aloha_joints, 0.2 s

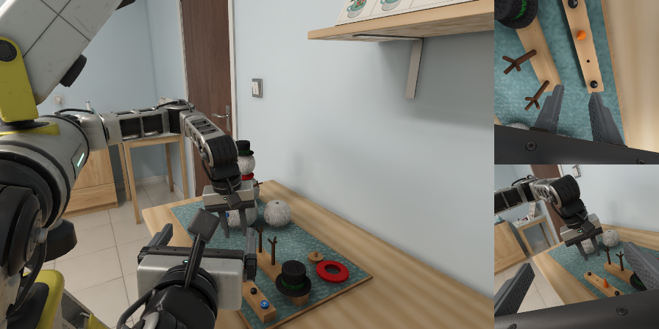R joints -19 24 37 143 -67 75 -41, 285 -179 270, 41 91 -7, 91 -41 -5, 110. L joints 93 21 -97 108 -98 87 -23, 399 38 130, 15 6 -99, -92 37 -11, 32. Torso joints 385. Base. Camera 205 -544 498, 35 89 -31, 93 -37 -2
[1.616, 0.365, -1.694, 1.892, -1.714, 1.512, -0.406, 0.29, -0.332, 0.419, 0.646, 2.504, -1.163, 1.315, -0.718, 1.00, 0.385, 0.000, 0.000, 0.000]

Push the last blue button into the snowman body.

[1.529, 0.358, -1.592, 1.845, -1.710, 1.357, -0.191, 0.29, -0.332, 0.419, 0.645, 2.504, -1.163, 1.315, -0.718, 1.00, 0.385, 0.000, 0.000, 0.000]
